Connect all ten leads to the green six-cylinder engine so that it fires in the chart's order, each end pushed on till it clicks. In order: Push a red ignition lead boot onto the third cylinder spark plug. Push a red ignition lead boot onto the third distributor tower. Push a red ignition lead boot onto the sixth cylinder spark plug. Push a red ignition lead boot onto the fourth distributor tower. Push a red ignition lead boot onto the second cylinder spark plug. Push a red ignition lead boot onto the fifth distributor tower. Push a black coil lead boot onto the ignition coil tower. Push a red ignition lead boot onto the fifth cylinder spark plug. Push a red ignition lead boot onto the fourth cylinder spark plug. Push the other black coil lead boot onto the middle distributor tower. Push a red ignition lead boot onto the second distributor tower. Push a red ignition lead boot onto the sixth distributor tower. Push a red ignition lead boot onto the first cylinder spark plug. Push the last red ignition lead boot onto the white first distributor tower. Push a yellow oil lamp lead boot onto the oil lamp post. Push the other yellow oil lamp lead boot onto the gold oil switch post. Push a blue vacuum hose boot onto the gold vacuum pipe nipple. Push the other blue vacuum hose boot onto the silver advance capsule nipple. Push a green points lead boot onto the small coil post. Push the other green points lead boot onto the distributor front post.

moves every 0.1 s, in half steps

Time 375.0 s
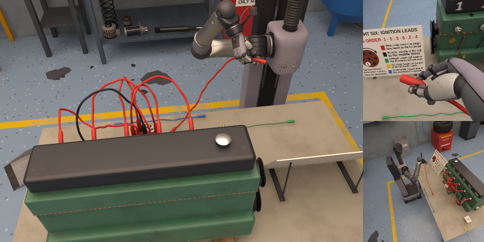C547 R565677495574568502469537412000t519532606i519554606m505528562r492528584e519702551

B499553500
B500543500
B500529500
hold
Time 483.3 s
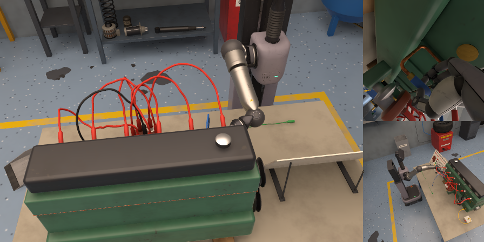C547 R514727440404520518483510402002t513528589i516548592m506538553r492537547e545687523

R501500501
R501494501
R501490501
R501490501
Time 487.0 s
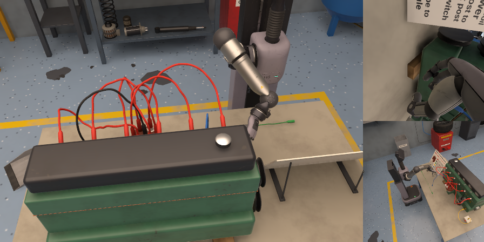C547 R547751464422562506504515401016t514520591i514559591m506537562r492534555e538680533

hold
hold
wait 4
R501500499
hold
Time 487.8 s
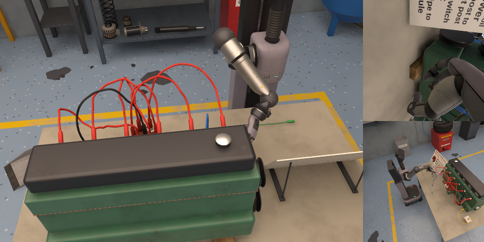C547 R548752465423564506505515401016t514520591i514559591m506537562r492534555e538680533

hold
hold
R501498501
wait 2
Rt500500501i500501502m500500501
Rt501495507i500507509m499500510
Rt500485513i501518513m498512529
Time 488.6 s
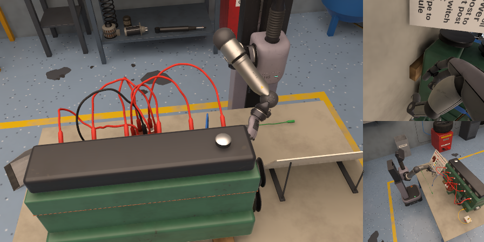C547 R548752464423563506505515401020t514517595i514564598m505536568r492534555e538680533

Rt501476512i503524510m499531539
Rt500475506i505521504m500549532
Rt498484500i505511500m501538515
Rt498492498i503504499m501523501
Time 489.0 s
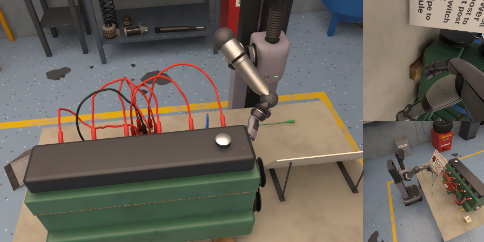C547 R548752464423563506505515401081t514491604i519588605m505582606r492534555e538680533

Rm501511499
hold
hold
B498497500
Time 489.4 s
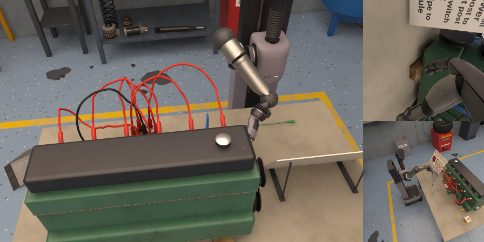C547 R548752464423563506505515401081t513489603i520589604m505590605r492534555e538680533

B490488500
B479476500
B471467501
B470466501
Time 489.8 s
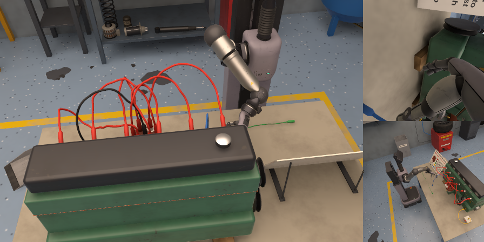C547 R538752472423563505505515401081t513489603i520589604m505590605r492534555e529680539

B475471501
B485483500
hold
hold
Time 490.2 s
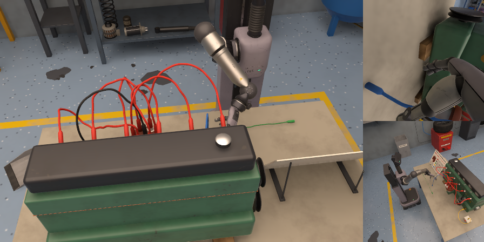C547 R531752477423564505505514401081t513489603i520589604m505590605r492534555e521680546

hold
hold
hold
hold
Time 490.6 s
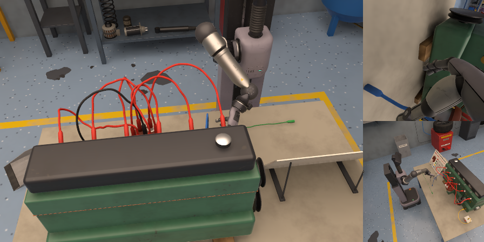C547 R531752477423564505505515401081t513489603i520589604m505590605r492534555e521680545

hold
hold
R517518520498496490500t500511501i500490501m500494500
R530534535499494483500t500518501i500484501m500488500
R531534537499494483500t500516501i500485501m500488500
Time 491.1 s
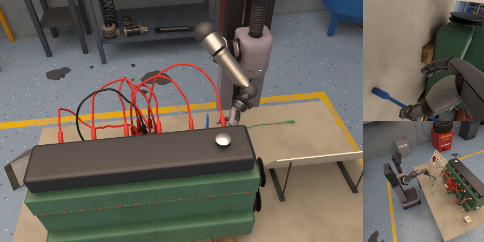C547 R534755480426567504508514401065t513501604i520577605m505582605r492534555e520680546

R521522525499496489500t500514500i500487500m500488500
Rt500513500i500487500m500488500
Rt500512500i500488500m500488500
Rt500509500i500495500m500488500
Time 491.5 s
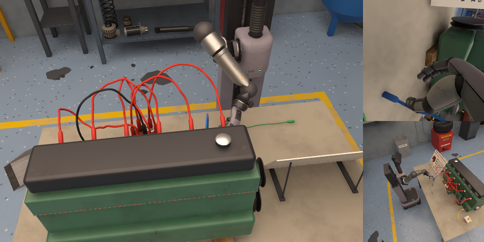C547 R535757481428570503509513401036t513516604i520562605m505567605r492534555e519680546

Rt500502500i500496500m500493500
Rt500502500m500495500
Rm500499500
Rt501511498i500494499m500494498r500500499
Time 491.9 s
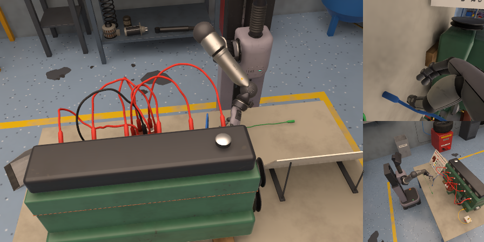C547 R535757482428570503509513401029t513519604i520559605m505561605r492534555e519680546

R497504503t500499500i500501500m501500500r500499500
R488518508m500501500
R475534512497500500500r500500501
R467544516
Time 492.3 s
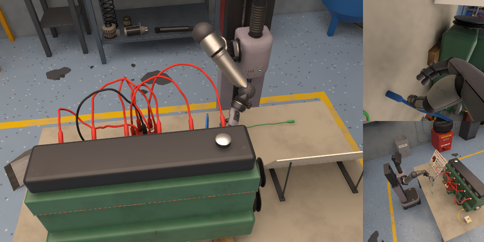C547 R533761482428570502509513401030t513518604i520560605m505561605r492534555e518681546

R463548517497498500500e471518496
R463546517497498500500
R465540514
R466532510
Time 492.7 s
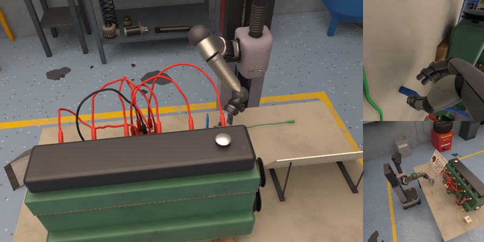C547 R527768485428570501510511401030t512518604i520560605m505561605r492534556e514683546

R471520506
R472514501
R476510500
R483506501
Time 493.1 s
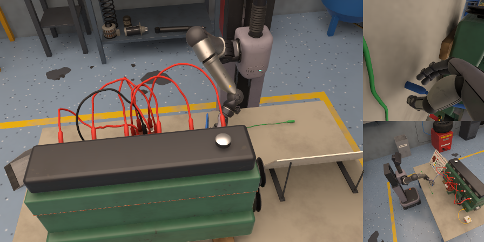C547 R523770485428570501510511401030t512518604i520560605m505561605r492534556e512685546

hold
hold
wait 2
Rt501509501i498494501m498493501r500498495
Rt501514501
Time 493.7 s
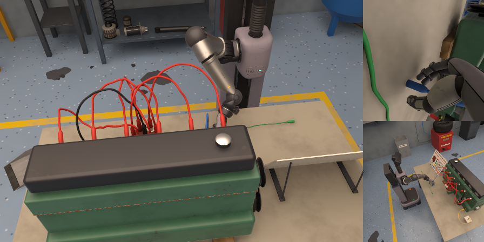C547 R522771485428570501510511401028t513519605i519560606m505560605r492534555e511685546

Rt501515500i499493500m499492500r500498495
Rt501512498i500494499r500499497
hold
Rt501509497i499495499
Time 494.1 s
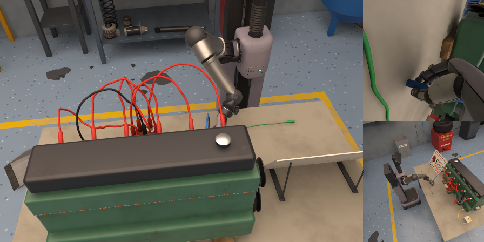C547 R522771485428570501510511401009t514532605i518554606m504553605r492532550e511685546

Rt501511496i499493498
Rt501514495i499490497
Rt501516494i499489497
Rt502518493
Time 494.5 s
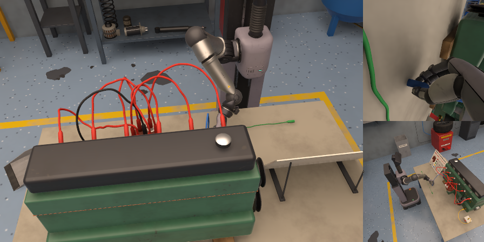C547 R522771485428570501510511401006t513535604i518554606m504553605r492532549e511685546

Rt502518492m499499500
hold
hold
Rt500482501i502501498m502504499r500503507
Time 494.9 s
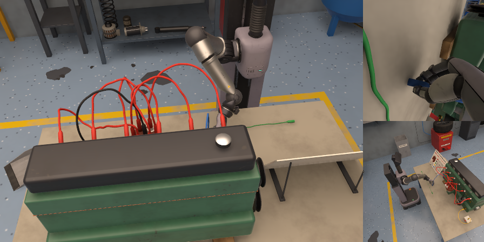C547 R522771485428570501510511401005t513537603i517556607m503553606r492532549e511685546

Rt500476500i503504498m503508499r500503508
Rt500475500i503505498m503509499
Rt500488500i502504500m501504500r500501502
Rt500500501r500500499
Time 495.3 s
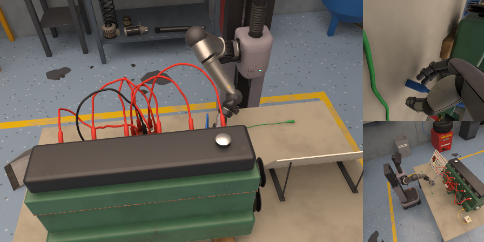C547 R522771485428570501510511401034t513513604i520560604m506561605r492534557e511685546

Rt500505501i500500501
hold
hold
hold
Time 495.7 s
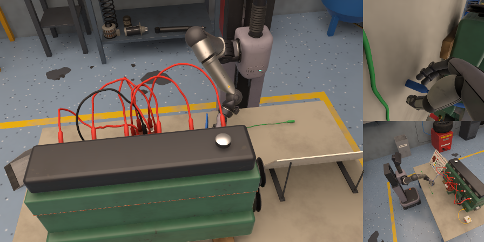C547 R522771485428570501510511401029t513518605i520560605m505560605r492534556e511685546

hold
hold
hold
R503498500
hold
R506498500
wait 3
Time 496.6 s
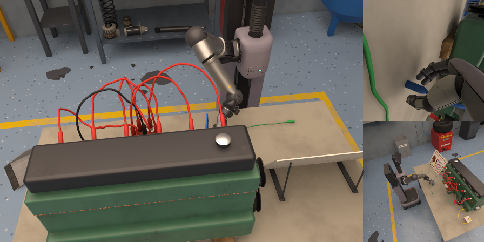C547 R523770485428570501510511401029t513518605i520560605m505560605r492534556e511685546

hold
Rt501513500i498494501m498493501r500498495
Rt501516499i498494500
Rt501516499i498493500m498493500r500498495
Ri499495499r500499497
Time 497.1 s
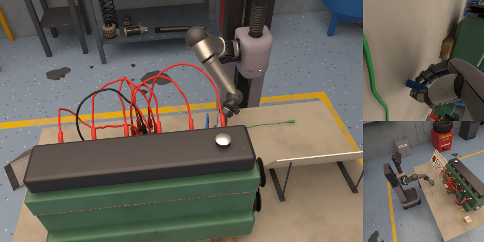C547 R523770485428570501510511401010t514531604i518555606m503554606r492532551e511685546

Rt501507498i499495499
Rt501509497i499493499
Rt501511496
Rt500513495i499493498m501499499
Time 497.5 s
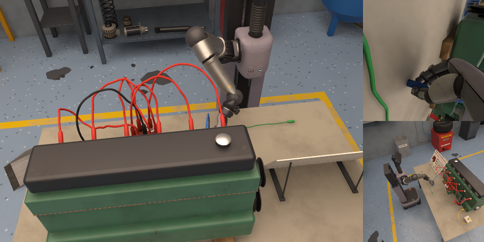C547 R523770485428570501510511401007t514534604i518555607m503553606r492532549e511685546

Rt500513495m501498499
Rt500514494m502497499
hold
hold
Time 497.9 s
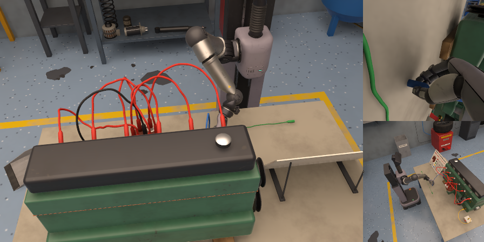C547 R523770485428570501510511401007t513535604i517556606m505554606r492532549e511685546

R499474499499498499500
R493448493499496499500
R481420482497488494500e460484561
R469404472498480490500e444490576
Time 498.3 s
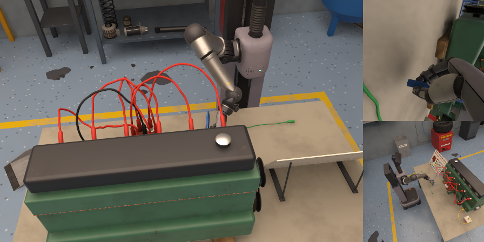C547 R522767484429570500511511401007t513536604i517556606m505554606r492532549e509683550

R457392458498470487500e430500585
R448386450497464486500e430510585
R445380445497460486500e426530573
R444380443495460487500e413566554
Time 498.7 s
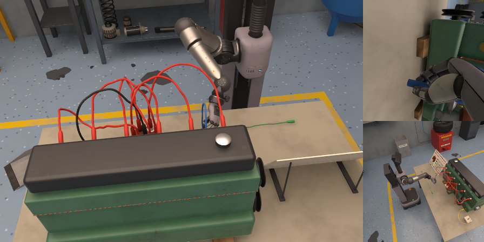C547 R514748477436575487529508405007t513536604i517556606m505554606r492532549e499684563

R441380440494458489500e415584534
R436386439492458490500e427592512
R430398434490458493500e444588493
R424412428488458495500e463576475
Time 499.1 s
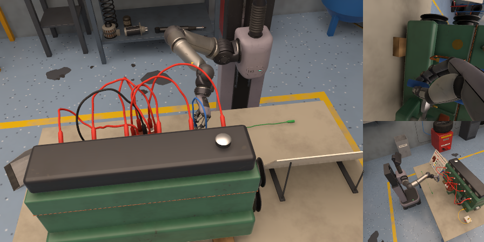C547 R505731467445579471550503413006t513536604i517556606m505554606r492532549e487696567

R413430421489458498500e486554462
R405444414489458498500e503532452
R402452408487458499500
R407456409487460499500
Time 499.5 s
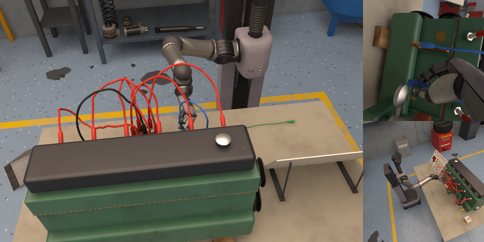C547 R492721453455578456568498427006t513536604i517556606m505554606r492532549e486703560

R432468432487472499500
R460480461
R485488484494492500500
hold
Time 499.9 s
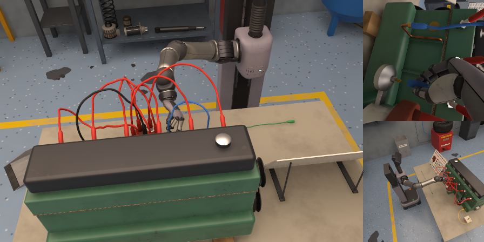C547 R483718445462576447576494436006t513536604i517556606m505554606r492532549e490704552

hold
hold
hold
Rt499501500m498498499
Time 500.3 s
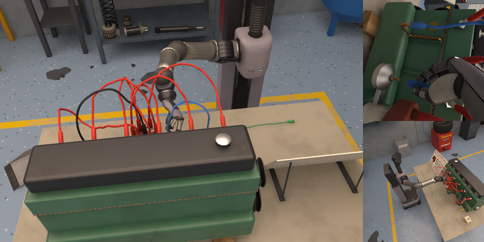C547 R483717444462576447577494436007t513536604i517556606m505554606r492532549e490704551

Rt499502500m498496499
Rt499504499m498495498
R502504504t500508497m498495498
R503510506499500499500t502513495m499496498
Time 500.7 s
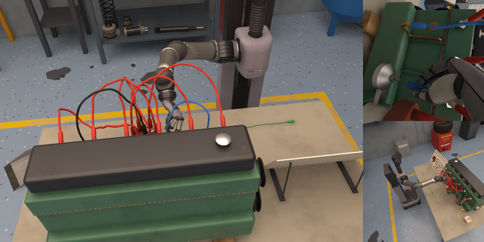C547 R483718444462576447577494436007t510532605i517553606m502551605r492532549e490704551

R503514506t503515494m500497499
R503514506
R502514504499500499500
R503512503
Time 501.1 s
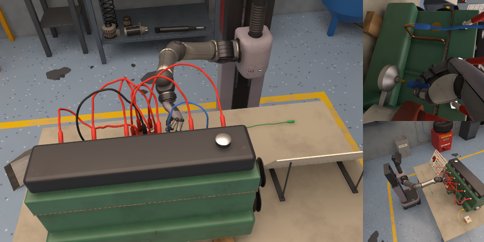C547 R483720445463576446577493436006t511534604i517554606m502551605r492532549e489705553

R501514501
R501514501
R501516501
R503516503
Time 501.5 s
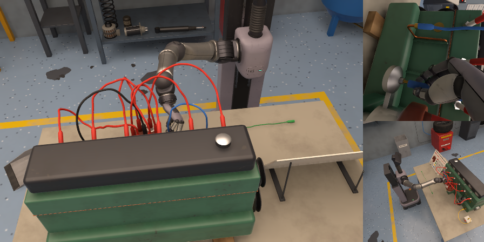C547 R483722445463576446577492437006t511535604i517555606m502551605r492532549e488706553

R501514501
hold
hold
Rt500502499m502501500
